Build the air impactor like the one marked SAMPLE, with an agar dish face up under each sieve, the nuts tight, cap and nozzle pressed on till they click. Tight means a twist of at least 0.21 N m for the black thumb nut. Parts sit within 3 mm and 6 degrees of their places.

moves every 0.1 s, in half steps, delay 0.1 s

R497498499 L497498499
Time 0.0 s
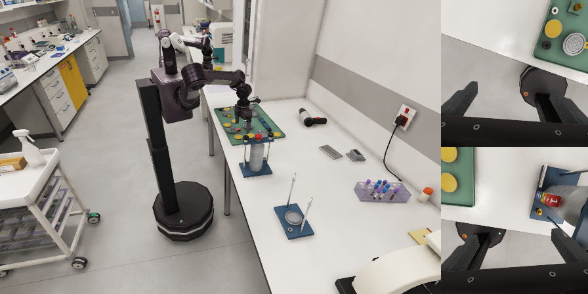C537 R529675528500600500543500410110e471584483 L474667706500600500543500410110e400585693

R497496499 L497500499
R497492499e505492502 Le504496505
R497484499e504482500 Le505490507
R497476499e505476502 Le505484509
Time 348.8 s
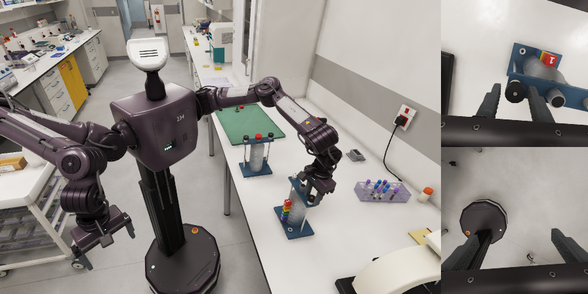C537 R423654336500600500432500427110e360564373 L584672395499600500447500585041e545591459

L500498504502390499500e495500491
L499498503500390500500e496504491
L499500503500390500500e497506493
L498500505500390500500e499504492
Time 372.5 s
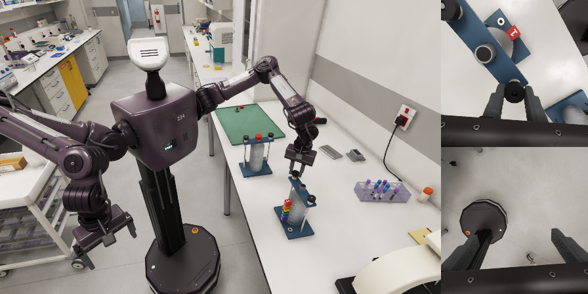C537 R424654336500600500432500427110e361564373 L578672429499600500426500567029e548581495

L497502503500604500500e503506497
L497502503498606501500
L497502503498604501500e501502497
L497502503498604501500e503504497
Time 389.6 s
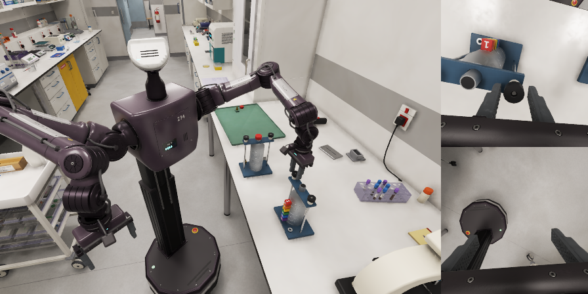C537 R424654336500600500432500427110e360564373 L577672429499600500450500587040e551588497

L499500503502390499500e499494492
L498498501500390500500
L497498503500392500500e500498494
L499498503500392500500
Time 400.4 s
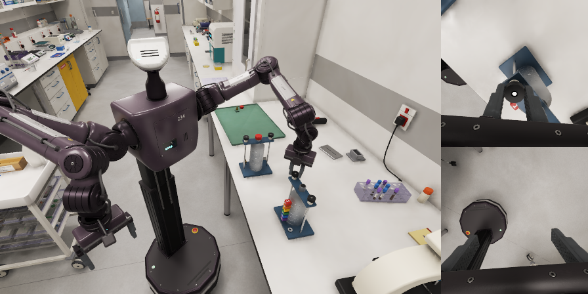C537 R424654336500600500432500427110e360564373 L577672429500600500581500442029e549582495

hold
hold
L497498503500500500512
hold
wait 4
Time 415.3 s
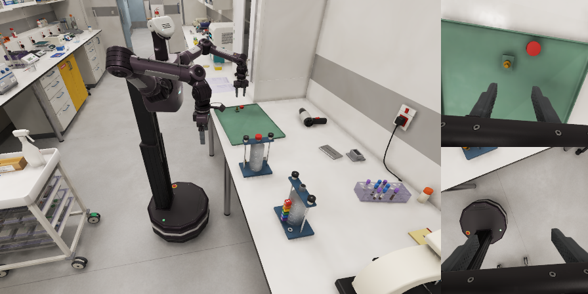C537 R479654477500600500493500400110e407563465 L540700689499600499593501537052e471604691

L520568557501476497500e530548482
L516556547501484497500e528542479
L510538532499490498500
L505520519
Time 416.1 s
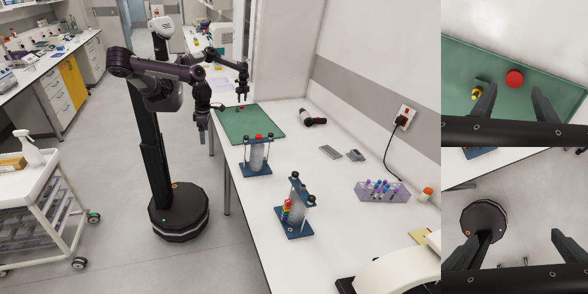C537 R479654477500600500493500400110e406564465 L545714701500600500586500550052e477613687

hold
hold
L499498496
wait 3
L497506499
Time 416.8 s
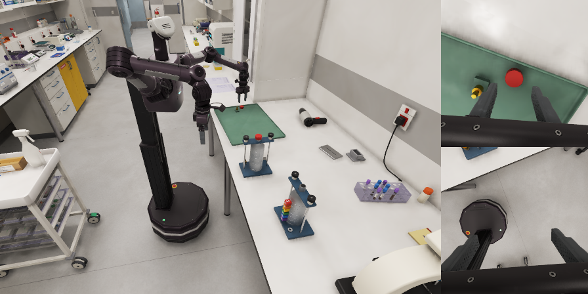C537 R479654477500600500493500400110e406564465 L545714700500600500586500550052e477613687

L497516499
L496530500
L496542500
L497544497
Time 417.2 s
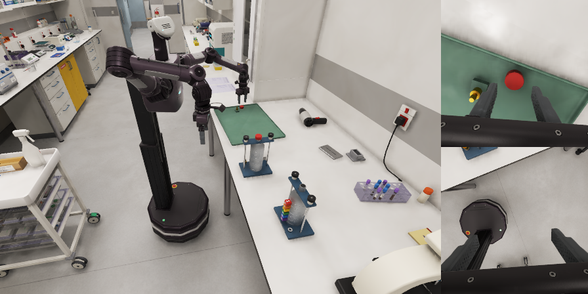C537 R479654477500600500493500400110e406564465 L544719700500600500586500550052e479617686

L499540496
L497528499
L497516499
L497506499
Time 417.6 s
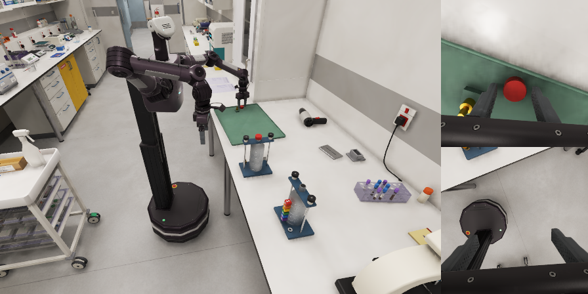C537 R479654477500600500493500400110e406564465 L544727700499600500586500550052e480621684

hold
hold
L497498499500500500460
L497498499500500500460
L496498500500500500460
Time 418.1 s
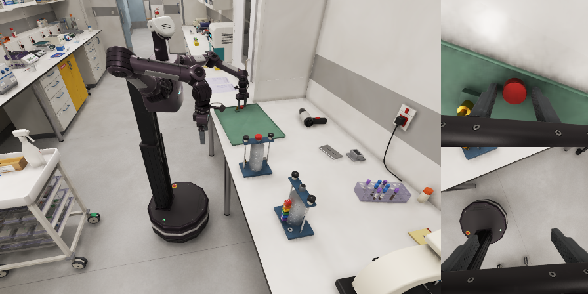C537 R479654477500600500493500400110e406564465 L545728700500600500586500550052e481621683

hold
L497498499500500500462
hold
L497496499
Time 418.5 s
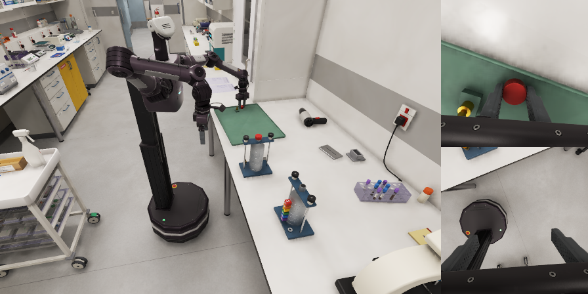C537 R479654477500600500493500400110e406564465 L544728700499600500586501550034e481621683

L497488499
L497476499
L497456499
L496438495
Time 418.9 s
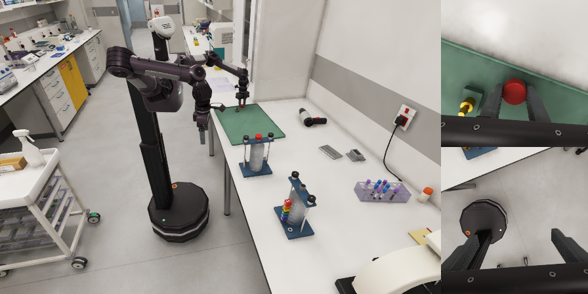C537 R479654477500600500493500400110e406564465 L545723700500600500586500550034e479618685

L495422476500498500500
L494416457
L492416441500496500500
L493422432
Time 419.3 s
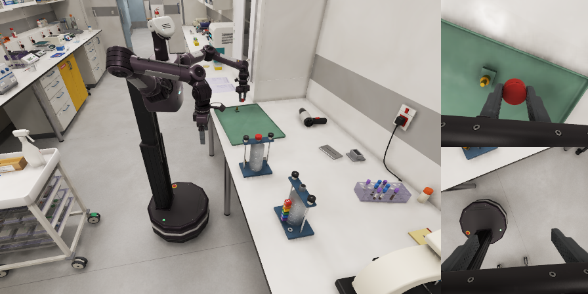C537 R479654477500600500493500400110e406564465 L544708694500600500586500551034e475611689

L494426427498496501500
L493428426499496503500
L493428426501496502500
L493428426500496500500e506460487
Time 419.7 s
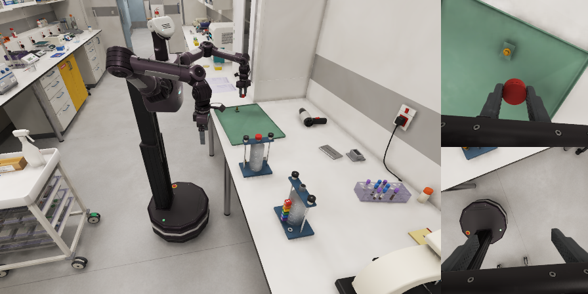C537 R479654477500600500493500400110e407564465 L543689676500600500584500554034e473603690

L493428426500496500500e509446479
L493426426e512446474
L491428426498496501500e513442467
L493430430498496501500e512438463
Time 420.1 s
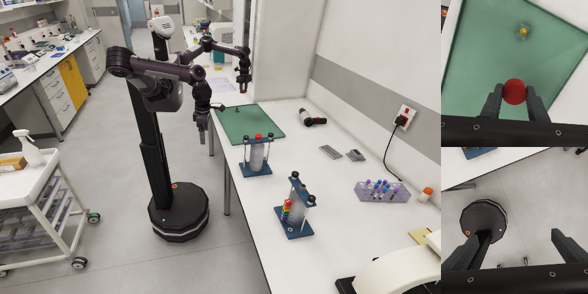C537 R479654477500600500493500400110e407564465 L542674660500600500582500557034e474591685

L494438438e510446464
L493450449500498500500e509456467
L495466465e507472474
L497478480
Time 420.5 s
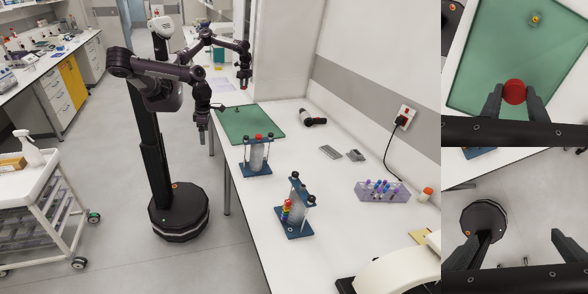C537 R479654477500600500493500400110e407564465 L541663648500600500582500558034e475582679

L497490493
hold
hold
hold
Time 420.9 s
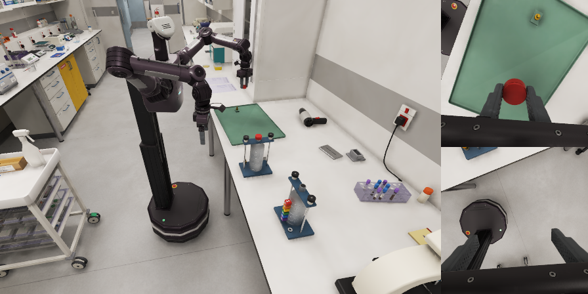C537 R479654477500600500493500400110e407564465 L541662647500600500581500558034e475581679

hold
hold
B501498498
B504494494
B509487487
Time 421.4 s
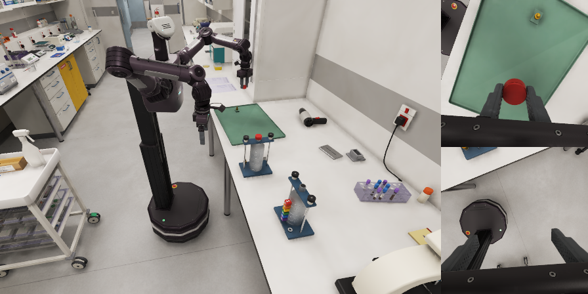C537 R479654476500600500493500400110e406564465 L542662646500600500582500558034e475581678

B514479479
B519472472
B523466466
B526460461
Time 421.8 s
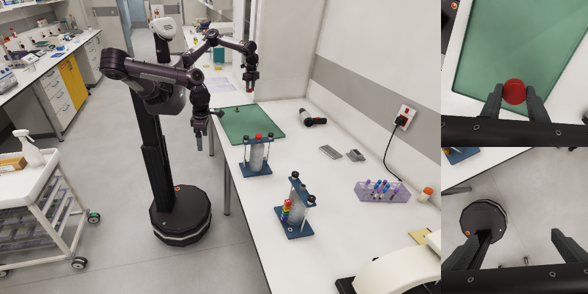C537 R478654458500600500484500401110e404564452 L555662622500600499586500550034e491581658

B529455456
B531451451
B533448448
B535445445
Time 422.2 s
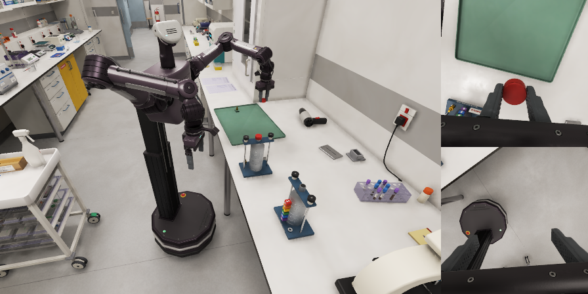C537 R472654430500600500472500404110e399564437 L569662584500600500592500539034e508581633

B536442443
B536441442
B537441442
B537442442
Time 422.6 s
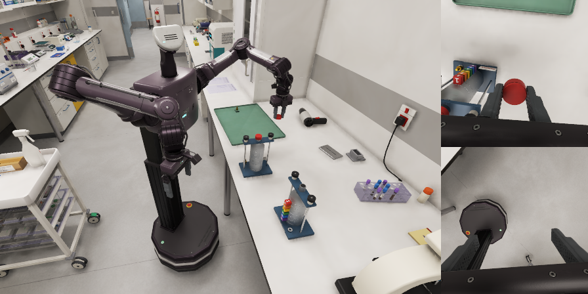C537 R457654389500600500454500411110e385564408 L582662520500600500598500520034e533581576

B535444444
B533447447
B531451451
B529455455
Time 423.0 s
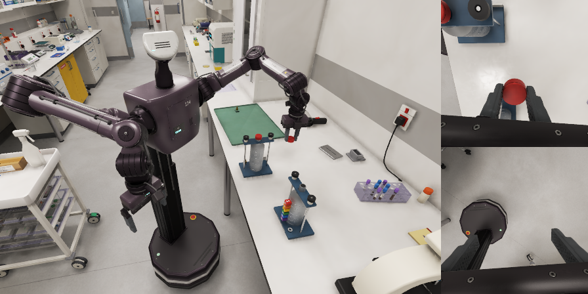C537 R437654358500600501440500420110e369564388 L582662466500600500600500504034e544581530

B526460460
B523465466
B519472472
B515479478
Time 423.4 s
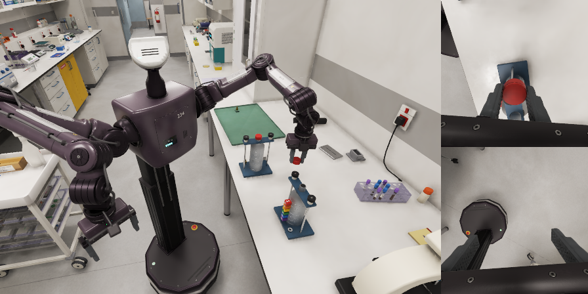C537 R422655339500600501431501427110e358564377 L578661431500600500600500493034e547581499

B510485485
B505492492
hold
hold
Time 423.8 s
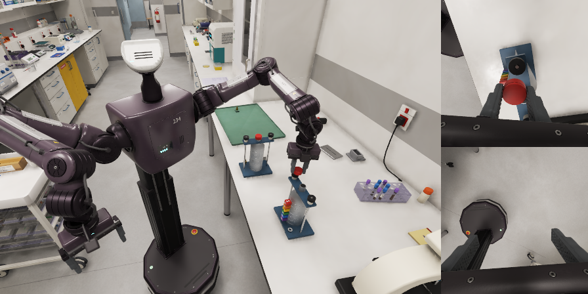C537 R417654334500600501429500429110e355564374 L576661422500600500600500490034e547581491

hold
hold
hold
hold
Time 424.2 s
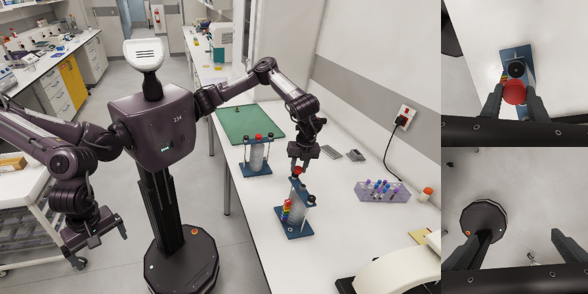C537 R418654335500600500429500429110e355564374 L577662423500600500600500490034e547581490

hold
hold
hold
hold
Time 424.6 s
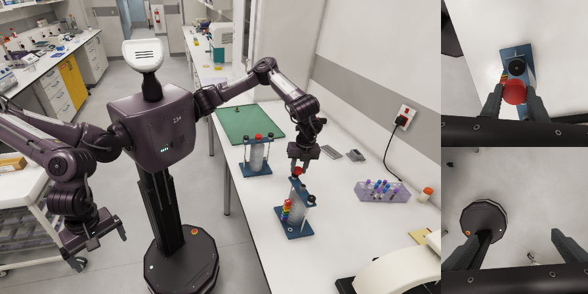C537 R417654335500600500429500429110e355564374 L576662423500600500600500490034e547581490

L502498493
L506498481500498500500
L512498463
L514498454500498500500
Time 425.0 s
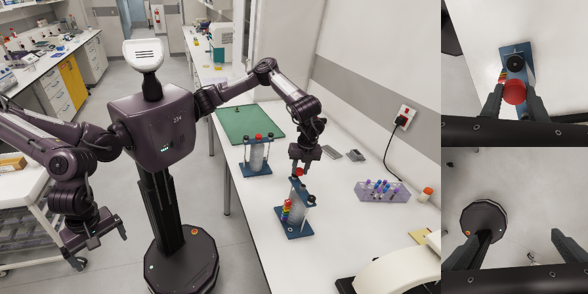C537 R418654335500600500429500429110e355564374 L578661418500600500600500491034e547581485

L511506462
L509512477
L503514492
L499512503
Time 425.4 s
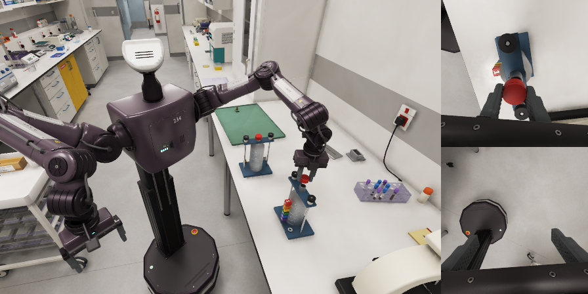C537 R418654334500600501429500429110e355564374 L580663412500600500600500492034e547581478

L498508505
hold
hold
hold
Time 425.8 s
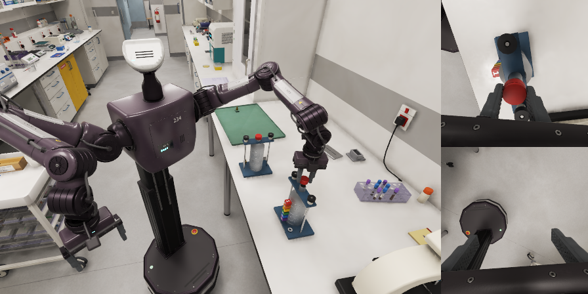C537 R418654335500600500429500429110e355564374 L580665412500600500600500492034e547582478

L499506503
L501512502
L501516504
L501518504
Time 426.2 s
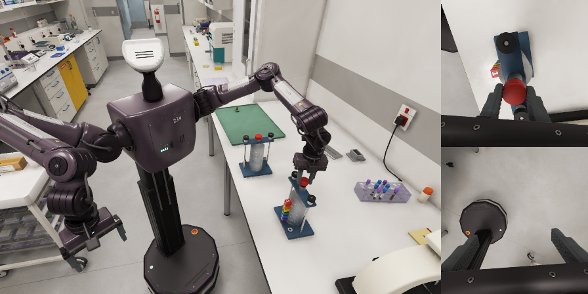C537 R418654335500600500429500429110e355564374 L581667412500600500600500492034e548583478

L499518503
L499516503
L499514503
L499514503
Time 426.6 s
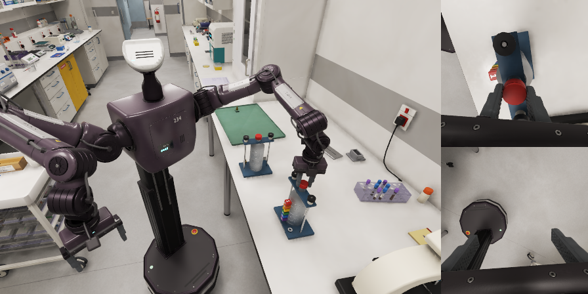C537 R418654335500600500429500429110e355564374 L581671412500600500600500492034e548585478

L499514503
L499512503
L499510503
L499514503
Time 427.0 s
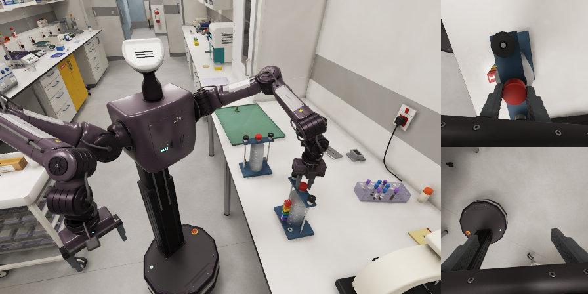C537 R417654335500600500429500429110e355564374 L581673412500600500600500492034e549586477

L499516503
L499518503
L499520503
hold
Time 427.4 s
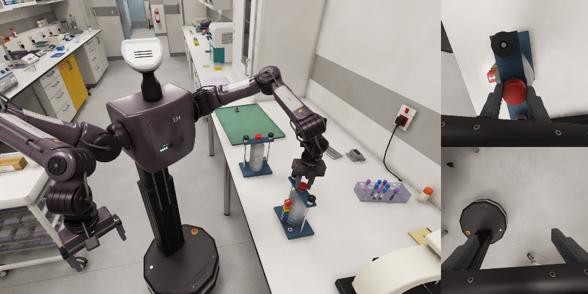C537 R417654335500600500429500429110e355564373 L581673412500600500600500492034e549587477

hold
L499514503
L499506503
L499500503
L499494503
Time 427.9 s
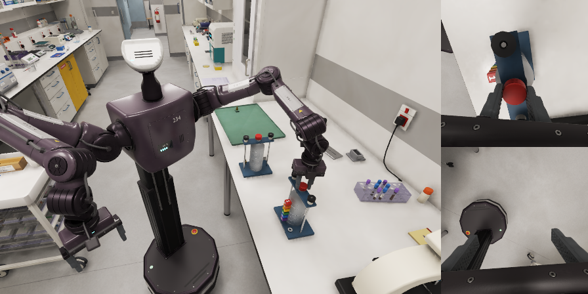C537 R417654335500600500429500429110e355564373 L581673412500600500600500492034e549587477

hold
L499494503
hold
hold
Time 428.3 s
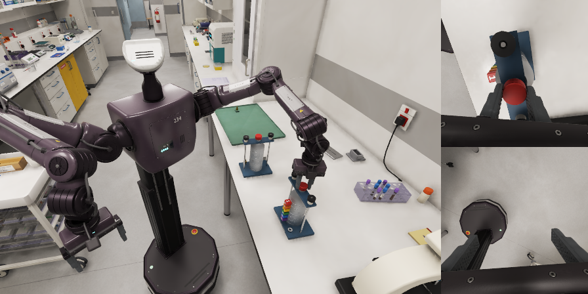C537 R418654335500600500429500429110e355564374 L581673412499600500600501492034e549586477

L499494503499500498514
hold
hold
hold
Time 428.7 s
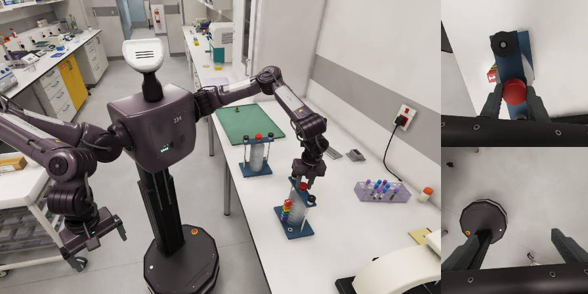C537 R418654335500600500429500429110e355564374 L581673412500600500600500492034e549586478

hold
hold
L499500503
L499490503
